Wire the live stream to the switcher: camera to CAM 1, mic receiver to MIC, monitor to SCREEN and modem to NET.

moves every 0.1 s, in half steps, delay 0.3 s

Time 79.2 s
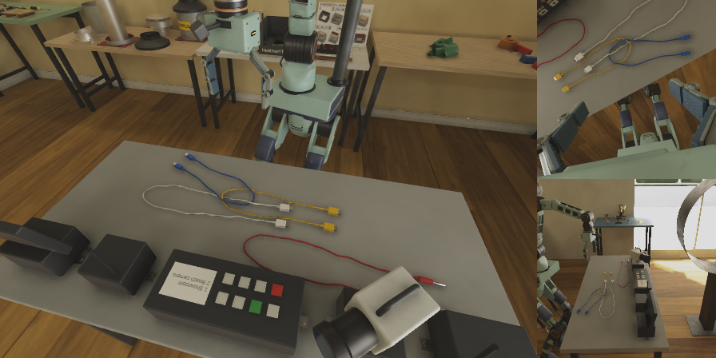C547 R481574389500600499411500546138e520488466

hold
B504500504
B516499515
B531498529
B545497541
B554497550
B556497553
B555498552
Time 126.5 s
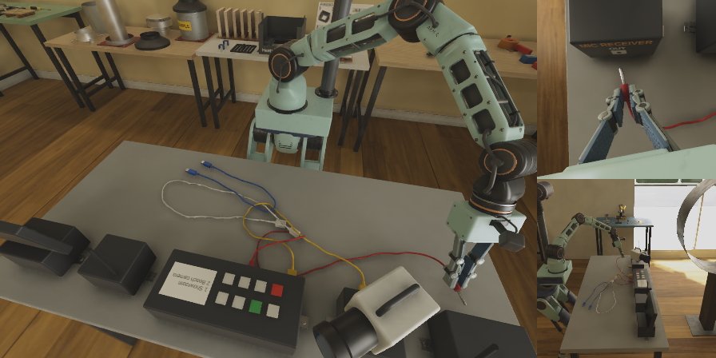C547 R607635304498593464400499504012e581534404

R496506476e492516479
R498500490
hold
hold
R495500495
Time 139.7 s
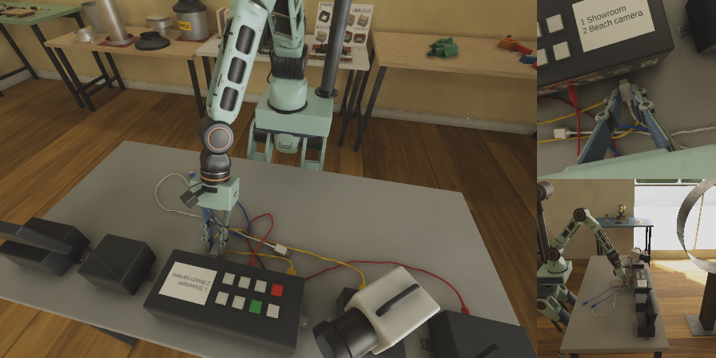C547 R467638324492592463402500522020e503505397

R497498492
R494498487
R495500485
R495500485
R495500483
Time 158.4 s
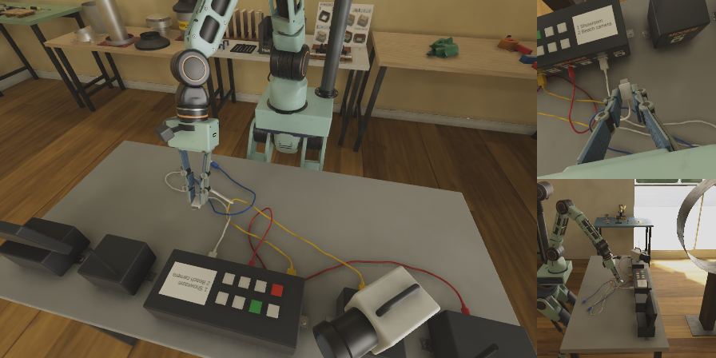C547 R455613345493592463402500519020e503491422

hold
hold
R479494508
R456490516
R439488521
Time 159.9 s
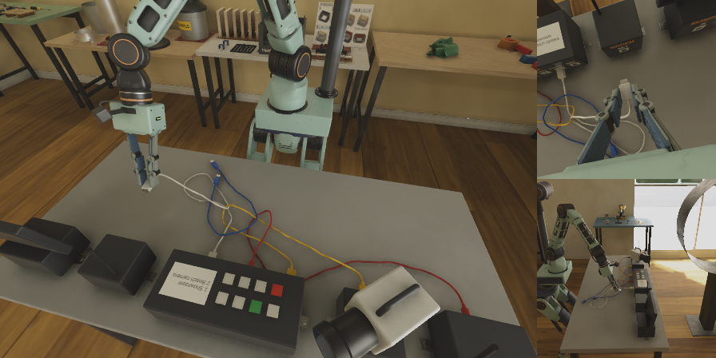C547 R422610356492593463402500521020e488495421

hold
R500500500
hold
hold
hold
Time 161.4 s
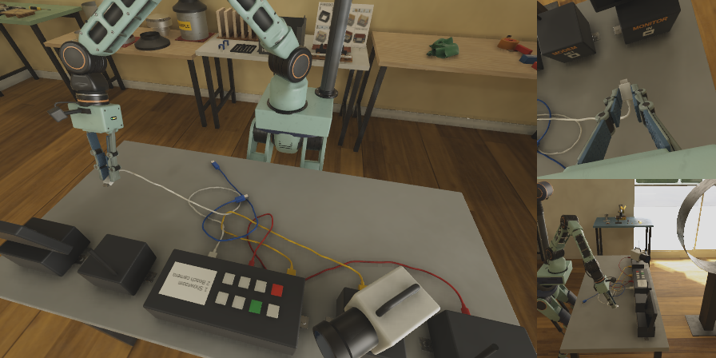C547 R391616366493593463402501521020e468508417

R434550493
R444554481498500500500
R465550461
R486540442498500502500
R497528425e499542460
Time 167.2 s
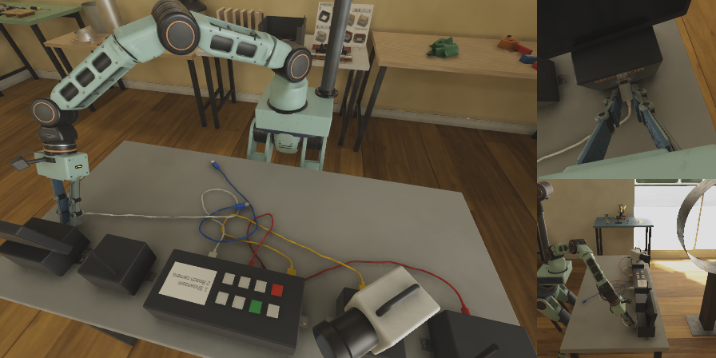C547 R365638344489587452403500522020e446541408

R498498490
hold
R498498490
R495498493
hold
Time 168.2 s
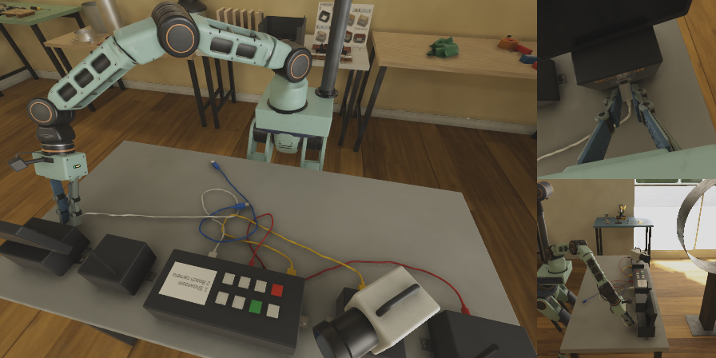C547 R364637344490588453402501521020e446542408

R491506493
R491508495
R493508495500502500500
R495506495500502498500
R499504494500502498500
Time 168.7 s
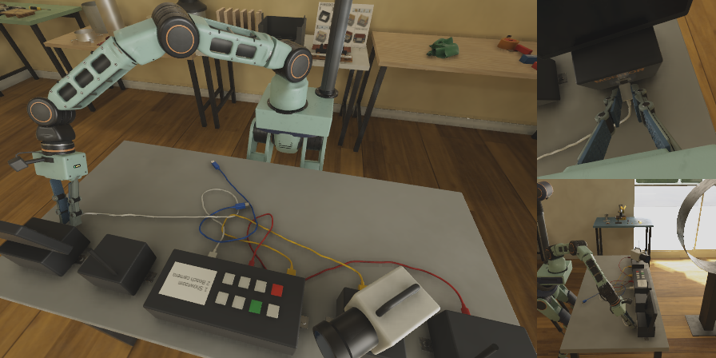C547 R364638344491587452402501521020e445543409

R501502496500502498500
R503500493500502498500
R505500493
hold
R505498491
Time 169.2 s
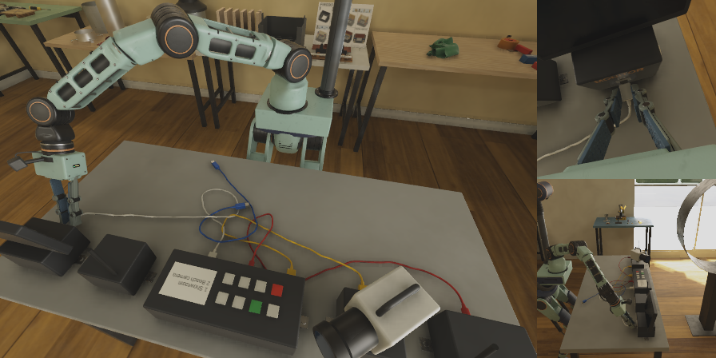C547 R364638344492587451402503521020e445543409

R503498491
R504500489
R506500489498498500500
R508500488
hold
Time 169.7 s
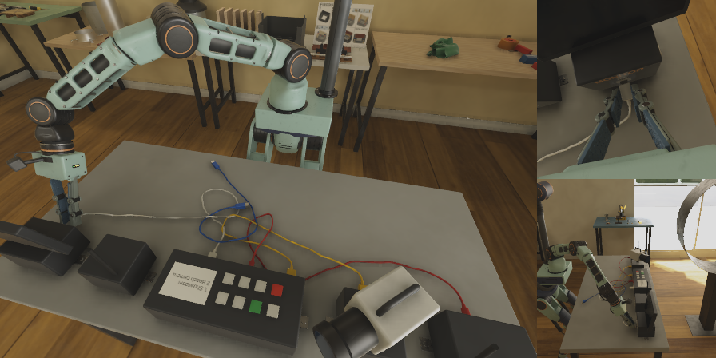C547 R364637344492587452403503522020e445543409

R510500488
R514498487
R514498485
hold
R516496485
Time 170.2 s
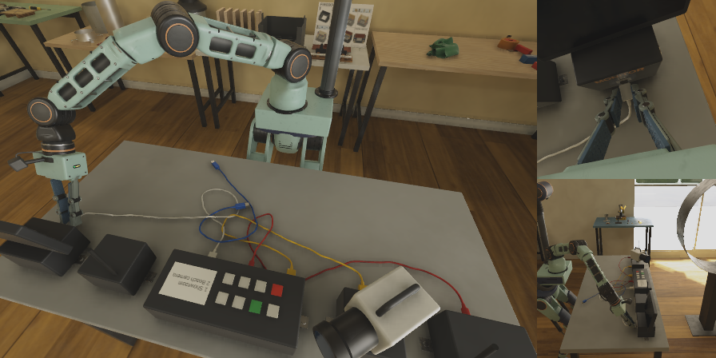C547 R365637344491587452403502523020e445542409

R518494485
R517492483
R511494484498498498500
R507496483500500500500
R505496483500500502500
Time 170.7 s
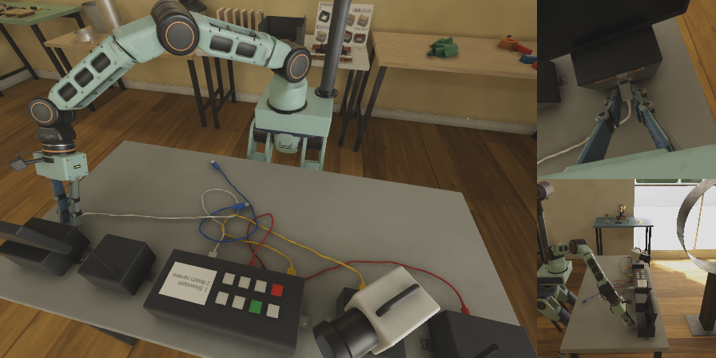C547 R365637344490588453403501524020e446541408

R503498481500502502500
R501498480500502502500
R501500480502502502500
R501500484
R500500488
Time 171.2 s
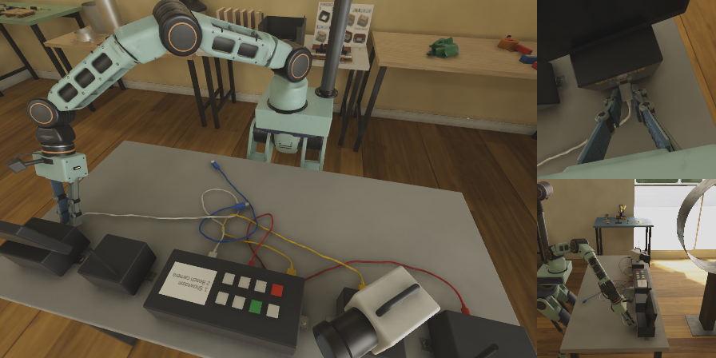C547 R365637344488589456403499526020e448541406

R500500490
hold
R500500490
hold
R501500492
hold
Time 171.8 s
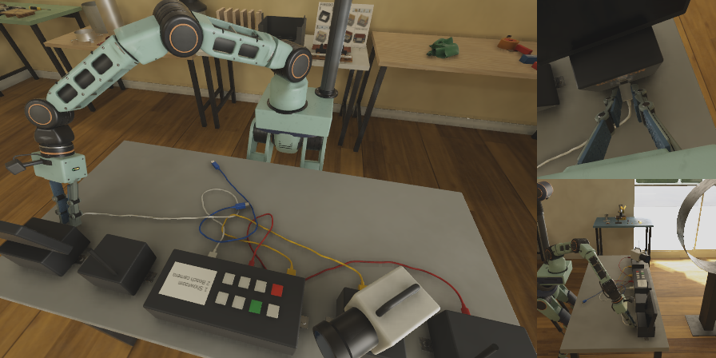C547 R365637343487590458404499527020e448541405

hold
R503498493
R503496495
R502494498
R501492496
R501490494
R501490492
R499488492
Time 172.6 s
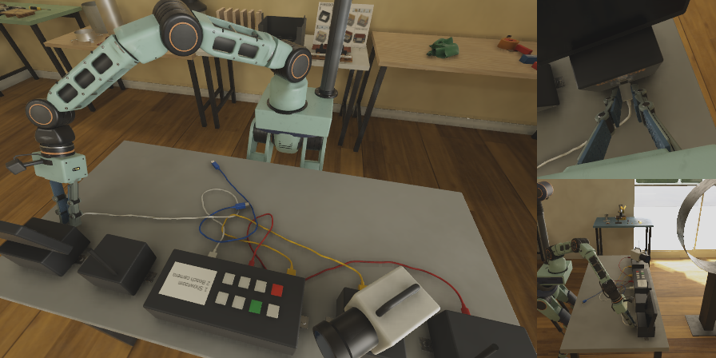C547 R365637343487590458404498527020e449540405

R497486492
R496484490
R496488490
R498492488494500503500
R498494488
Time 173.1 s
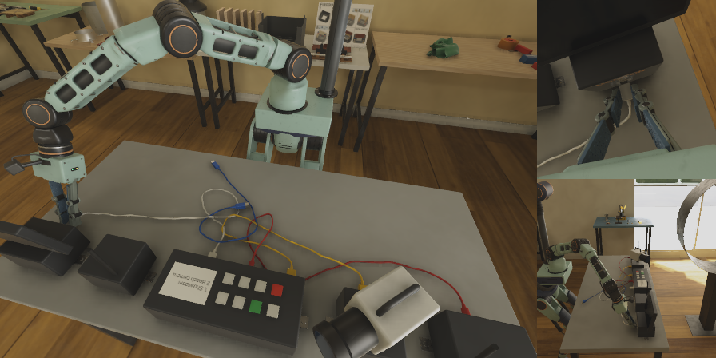C547 R365637343487590459404499527020e449541405

R498494490
R498496490496500503500
R496494490
R494492491
R492490491
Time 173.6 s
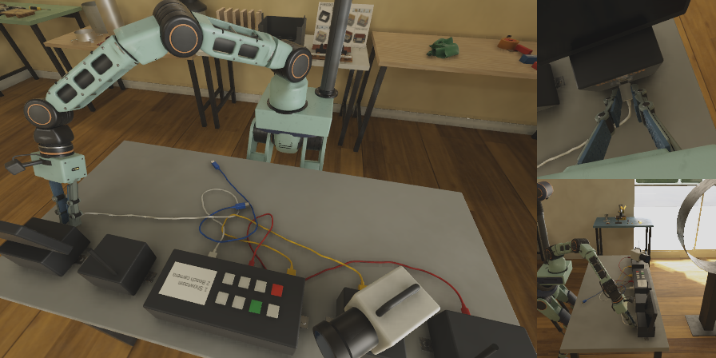C547 R365637343487590458404498527020e448541405

R489490494
R487488494
R485488494
R483488495
hold
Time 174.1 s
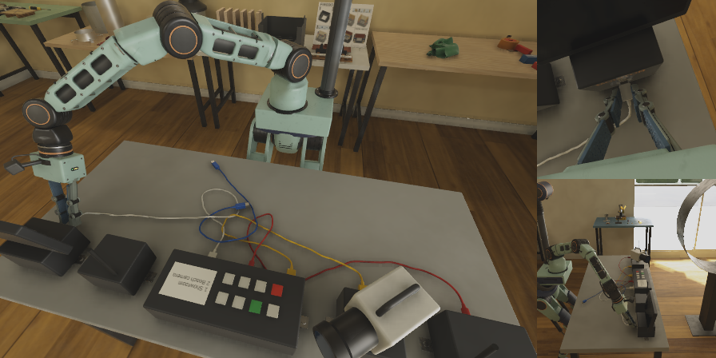C547 R365637343488590458404499526020e448541405

R487490494494504503500
R491492493494504501500
R493494495496504499500
R497494494496504499500
R499496494
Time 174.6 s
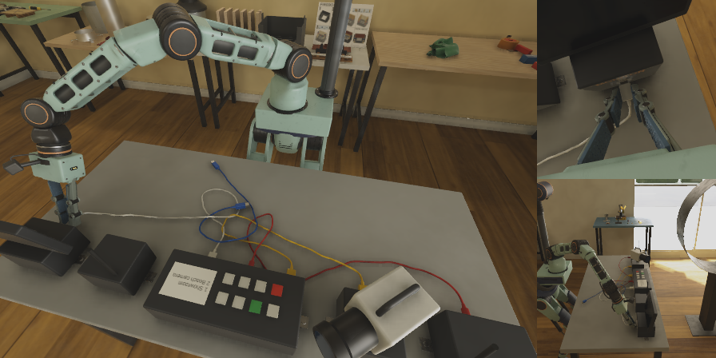C547 R365637343489590458403500526020e447542405

R501498492
R503498491498502502500
R503500491499500506500
R503500491499500508500
hold
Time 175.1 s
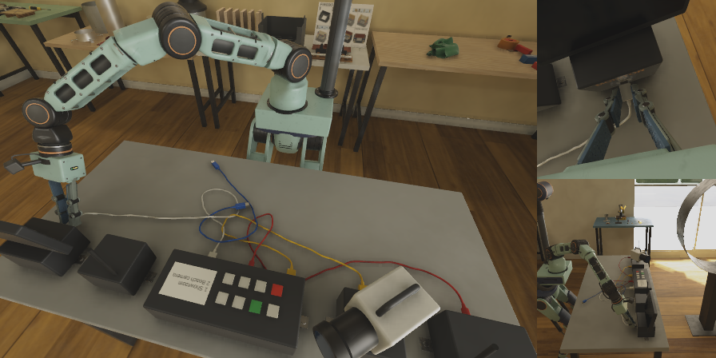C547 R365637343489590457404501527020e447542406

R499500492
R499502492
R499504492
R498506490
R497508492500500502500
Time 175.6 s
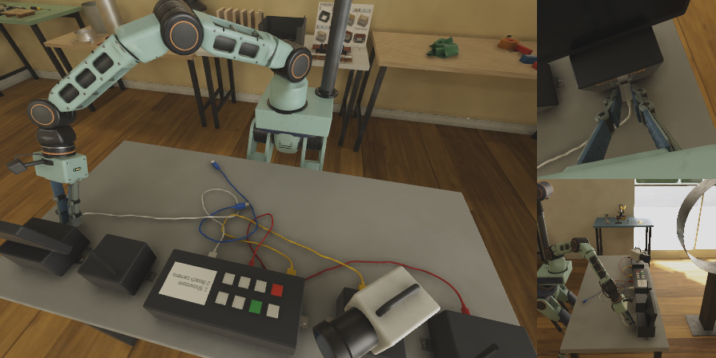C547 R365637343485589458404497527020e449540405

R499510492
R499512492
R499514492
R499518494
R501520494
R503516493
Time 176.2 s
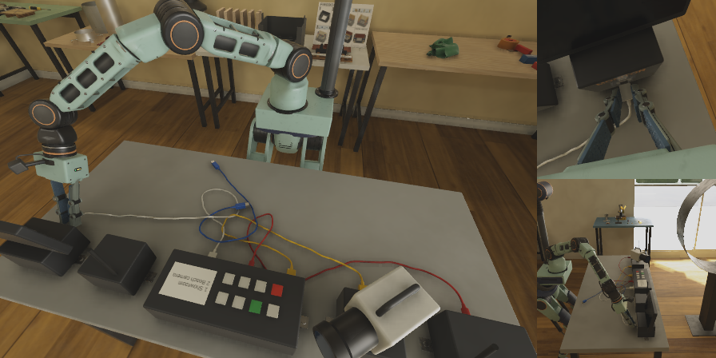C547 R365637343485589457404496527020e449540405

R505512491502500498500
R505508491500498498500
R505506493
R506502497
R506500497502500502500
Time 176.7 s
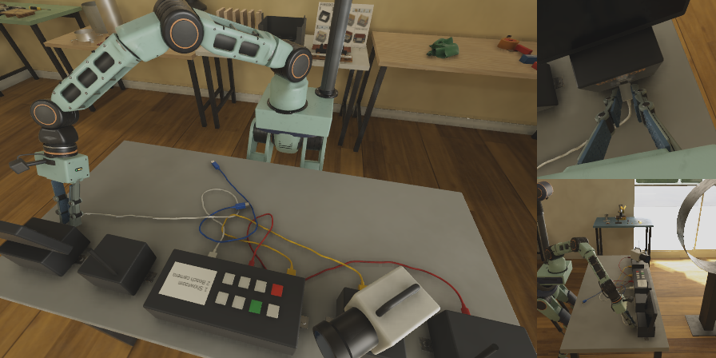C547 R365637343484589456404496527020e449539406

R506498497
R503498493500498502500
R503498493501498504500
R503498491
R501498492498498502500
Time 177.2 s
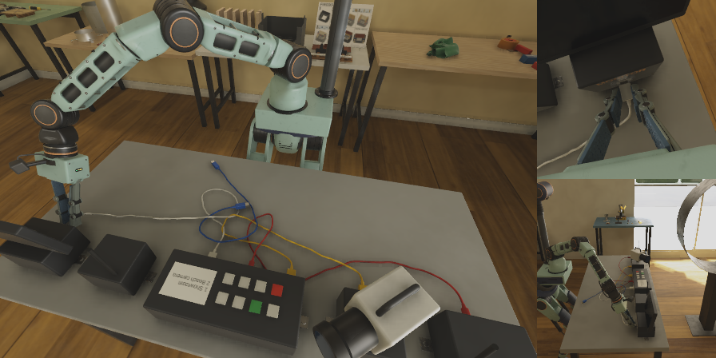C547 R365637343484589457404495527020e449538405

R500498490498498498500
R500500490497498494500
R500500488497498492500
hold
R502500489
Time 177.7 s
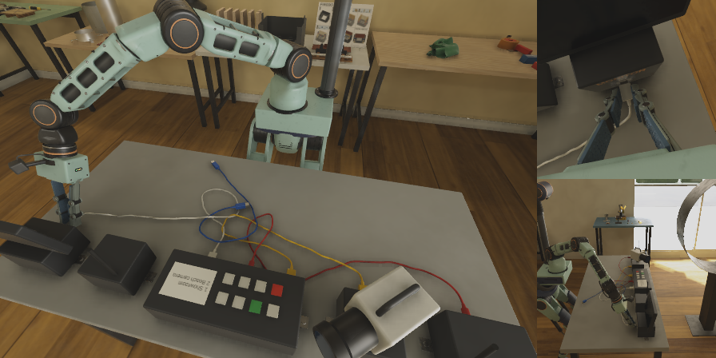C547 R365637343484589457404496527020e449539405

R504500489
R508502488
hold
R510502488
R514502487
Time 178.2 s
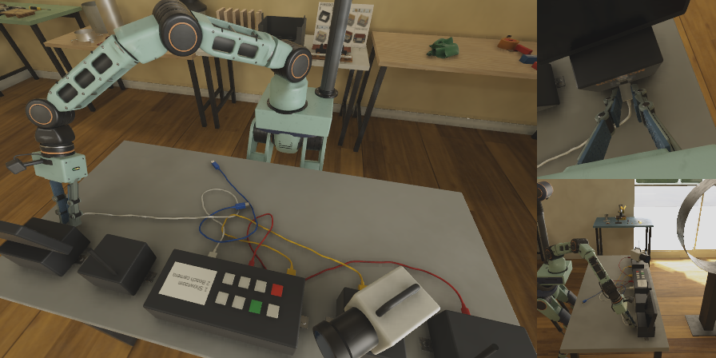C547 R365637343487589457404499527020e448540406

R516500487
R518502485
R520500484
R518500487498496498500
R516500489498496502500
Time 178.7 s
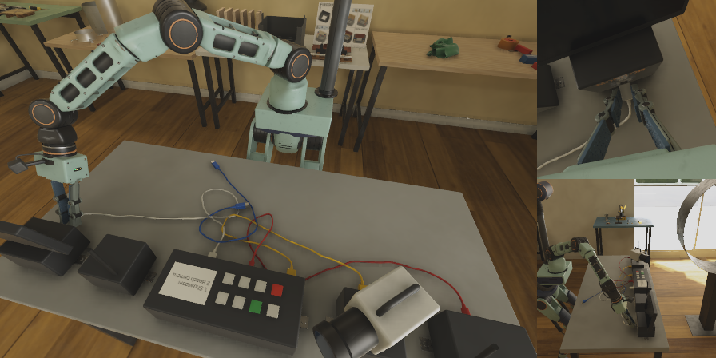C547 R365637343485589457404498528020e449539406

R511500494501496504500
R507500493501494506500
R503500491501494508500
R498502490
R496502490500496502500
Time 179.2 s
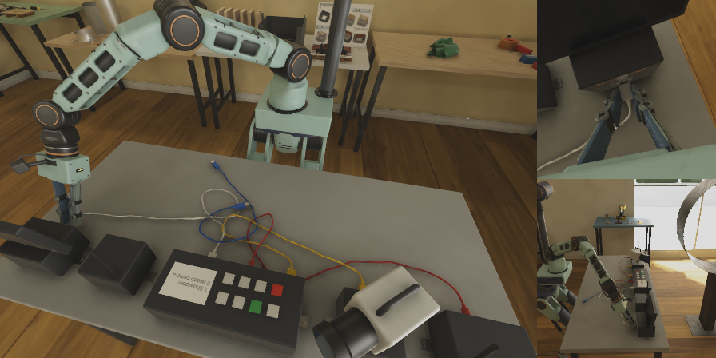C547 R365637343482589457404495529020e450537405

R496502490497496496500
R496502490497498492500
R499500492497500492500
R501500492497500496500
R501500492498500498500
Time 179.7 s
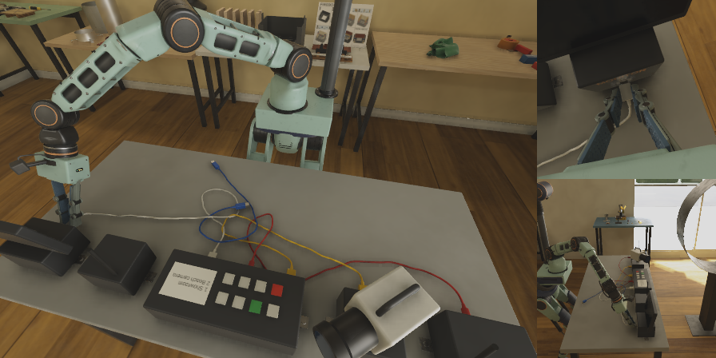C547 R365637343483589458404494526020e449538405

R503500491
R505498491
R505496491
R504494489
R504492489
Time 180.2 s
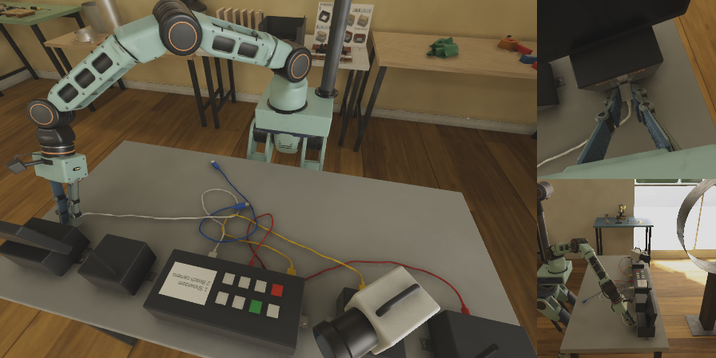C547 R365637343487589457404498527020e448540406

R506490489
R506486489
hold
hold
R506488497492496499500
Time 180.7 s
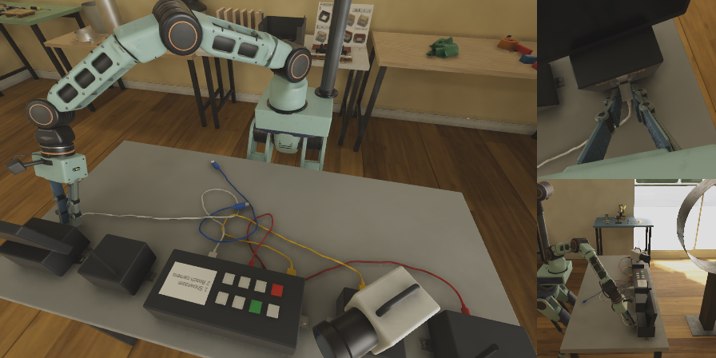C547 R365637343486590458404498527020e448540406

R507490503490492500500
R505492505490490500500
R505494505492492499500
R505492505
R505492505498496498500
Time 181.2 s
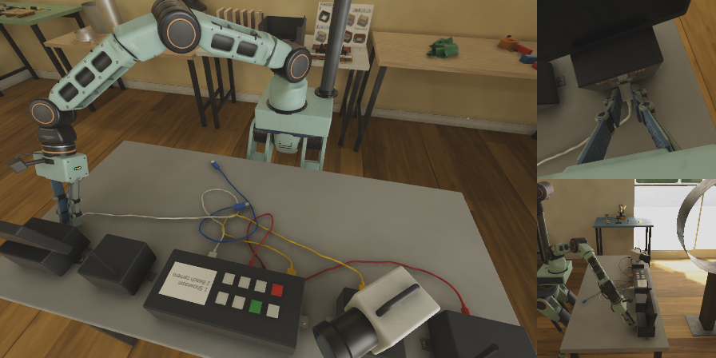C547 R365637343487588455403499525020e448539407

hold
hold
R504496501
R504498497
R501498492
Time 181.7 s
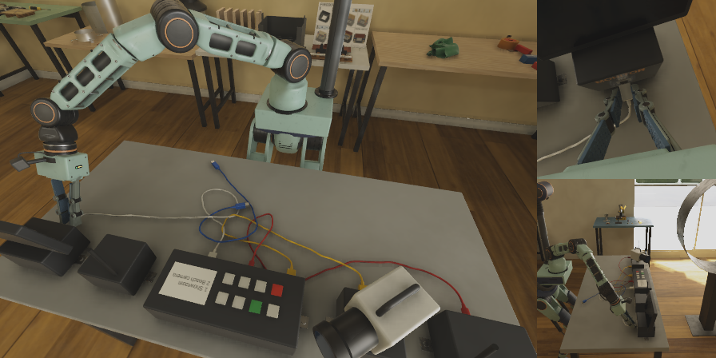C547 R365637344489587452402499522020e446540409

R500498486
R499500484
hold
hold
hold
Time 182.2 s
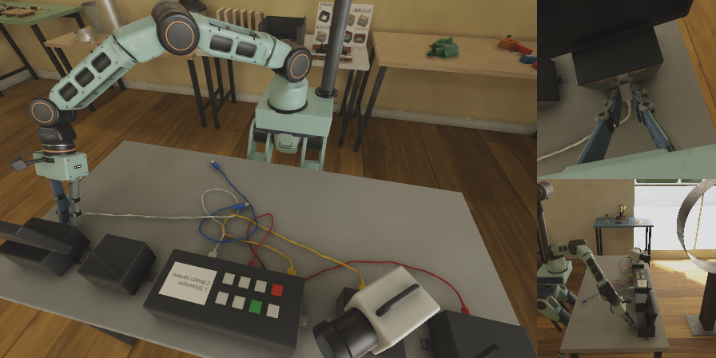C547 R365637344490587452402500522020e445541409

R500500478
R499498470
R500498464
R499498460492500501500
hold
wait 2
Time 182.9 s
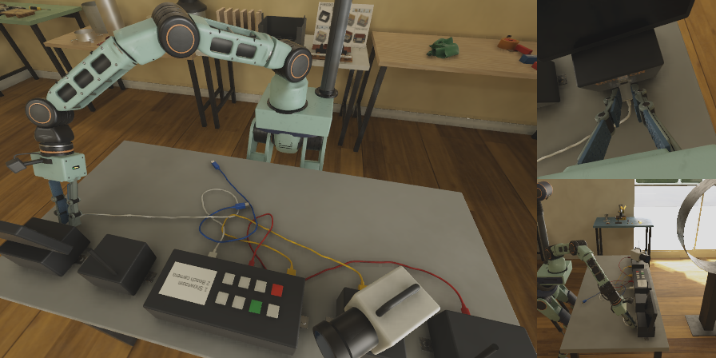C547 R364637342490588453402500522020e446543408

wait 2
R500498486496500501500
R500498502
R501498506
R501498504498500500500
hold
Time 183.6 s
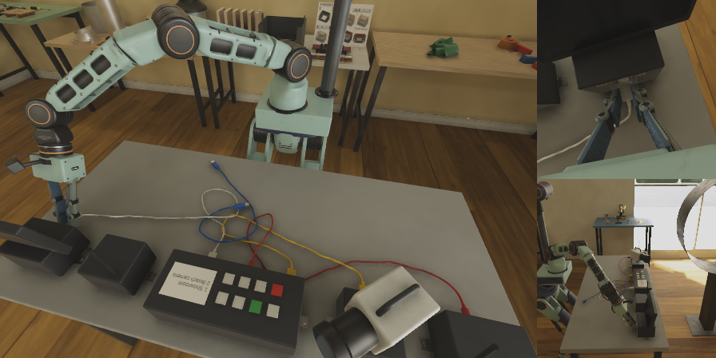C547 R364637342490588453402500522020e445543408

hold
R501496504500500500512
hold
hold
hold
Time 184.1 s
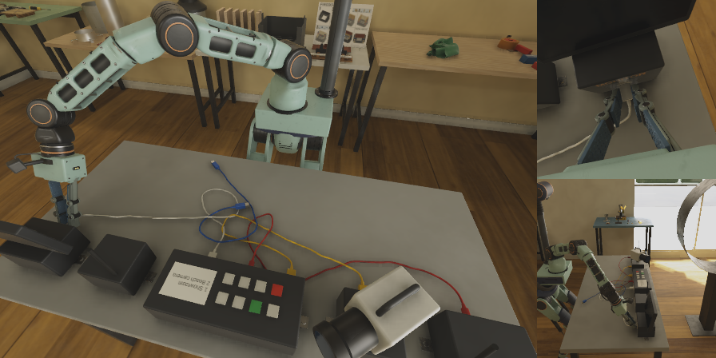C547 R364637342489587452402500522020e445542409

R505490505
R511466516500498500500
R532450533502484500513
R566450552504462499500
R594462561504444497500
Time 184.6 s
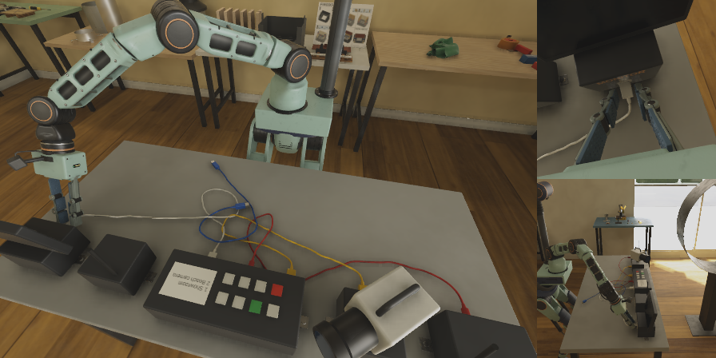C547 R365635344489587452402500521032e446540409

R610474560504434497500
R621486552504430499500
R628494537504428499500e530458511
R634498522506428499500
R634502509506430501500
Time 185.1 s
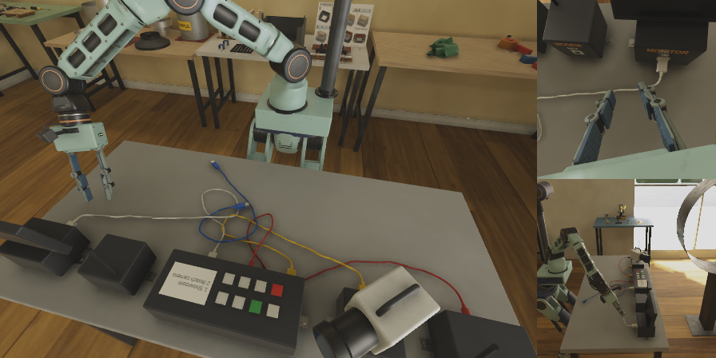C547 R383625357507588454401499485045e451524419

R634504503504430501500
R636504501504430501500
R634504501504432501500
R632504502504432501500
R632506500502432502500
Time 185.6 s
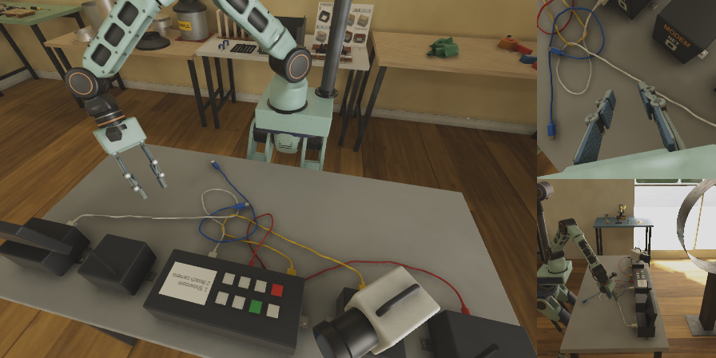C547 R422625362532591472435499424045e460513420

R630510500502436502500
R624520499500438502500
R611530499500442502500
R591534498500454502500
R562530497500472502500
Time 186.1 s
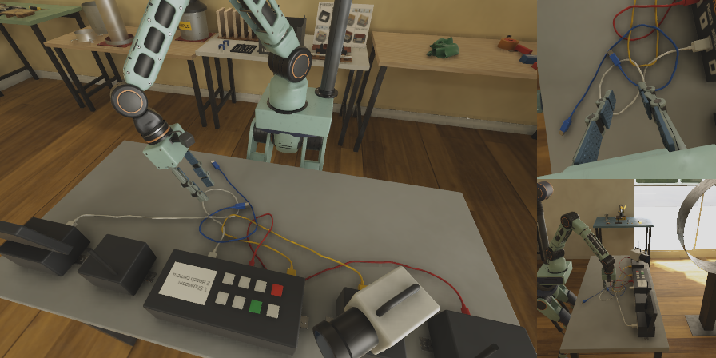C547 R458627362539592497492500400045e472506416

R534522498500488500500
R512510500
hold
R500500500500500500500
R500500500
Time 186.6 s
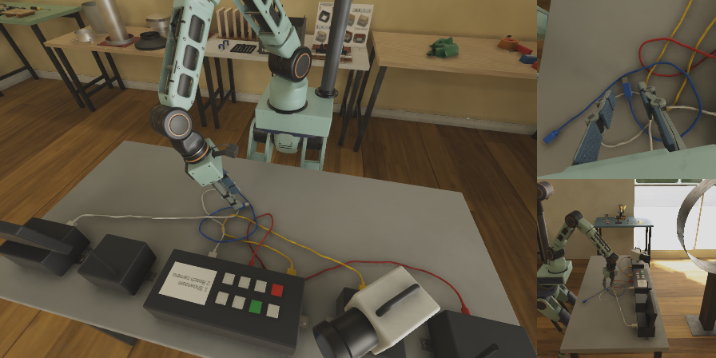C547 R476635361536593508522500402045e477506410

R500504500500502500481
R500510502500506500500
R503516504500508500500e501504494
R503518504500508500500
R502520502
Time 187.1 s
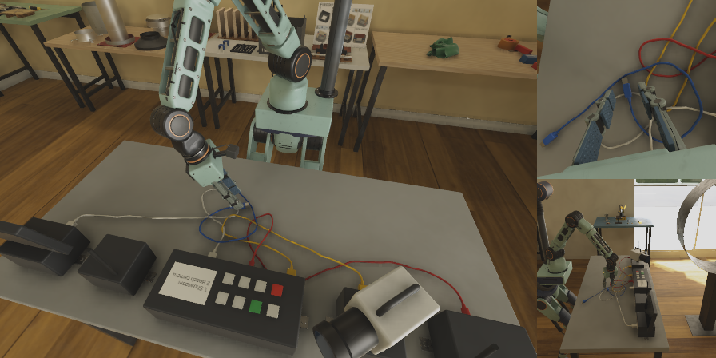C547 R476635361536593508521500402042e477506409

R500524500
R500522500
R502516500
R500510500
hold
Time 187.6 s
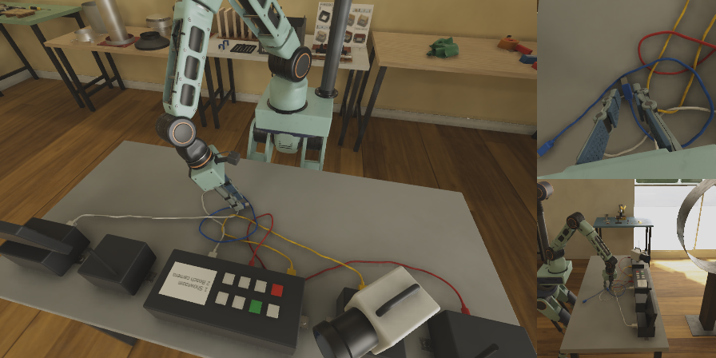C547 R476641362537593506516500401026e476508408

hold
R500500500500500500474
hold
hold
hold
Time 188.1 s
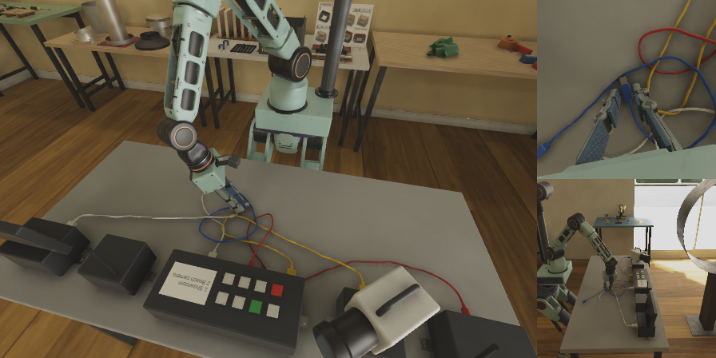C547 R476643362537593506516500401026e475510407

hold
hold
hold
hold
R496476499500508500500
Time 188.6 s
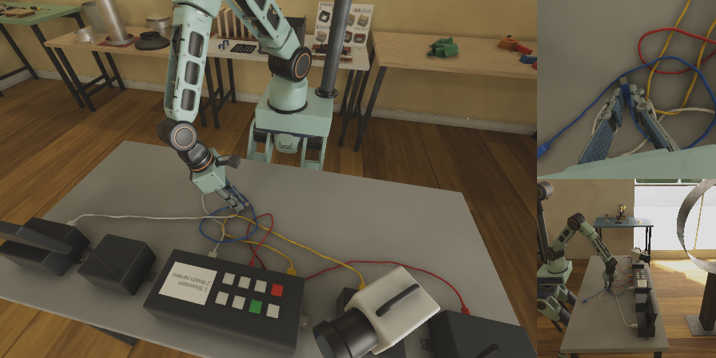C547 R476643362537593506516500401014e475510406

R489454498500520500500
R483452493500540500500
R477462484500558500500
R471472475500568500500
R470480469500572500500
R470490465500574500500
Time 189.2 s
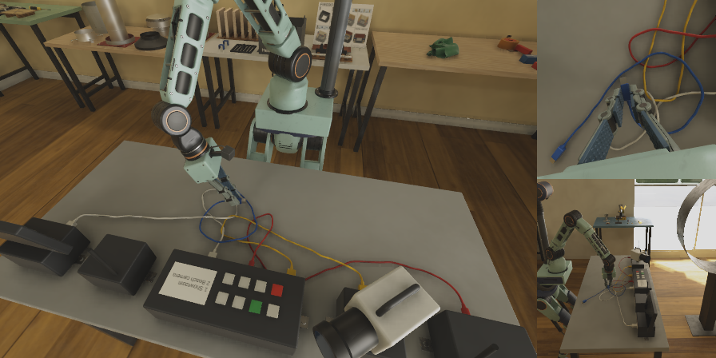C547 R474635361537593500500500400014e477505411

R469496463500574500500
R471500460500572500500
R471502460500572500500
R473504460500574500500
R475506460500574502500
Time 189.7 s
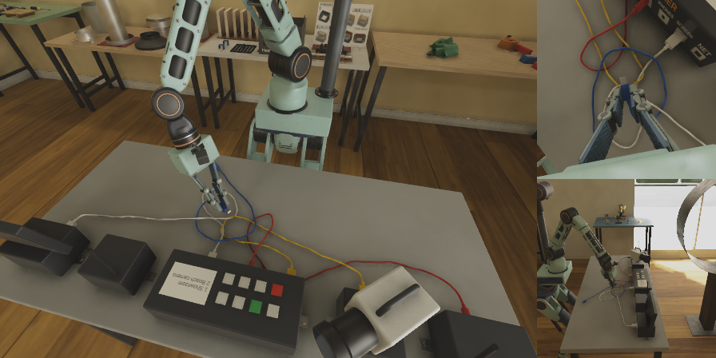C547 R465631352528593475432500426014e480501416

R478508457500574502500e538498473
R480510455500572502500e544504462
R484516452500566502500e544512452
R483518450500558502500
R486520454500536502500
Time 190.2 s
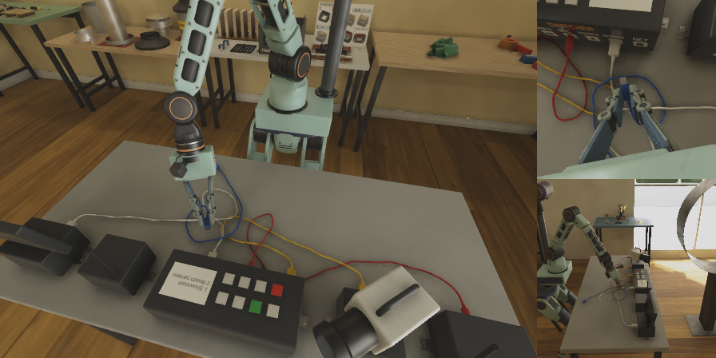C547 R458632340506593463401501487014e487500412

R492518463498514500500
R497512480
R497504494
R500498500500500500500
hold
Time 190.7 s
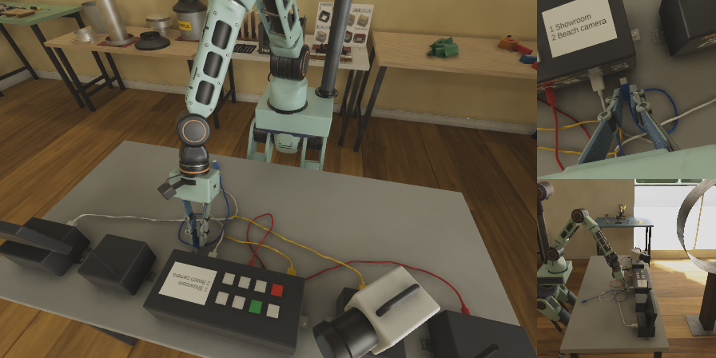C547 R455637329492593463402500522014e495505400

R502500500
R500500498
R499500492
R496500487502500500500
R495500485
